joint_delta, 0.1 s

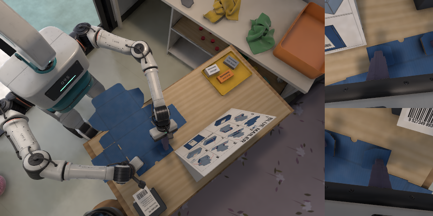R joints 106 17 -117 54 -57 73 42, 623 -122 37, 7 18 -98, -19 -96 -19, 0. L joints 100 15 -107 58 -75 55 17, 684 44 40, 36 -31 -88, -44 -89 13, 0. Torso joints 208. Base. Camera 698 -98 1113, -14 27 -95, 82 57 5

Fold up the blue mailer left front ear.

R540557502559498518500500 L515524521470524545443501 B500500500
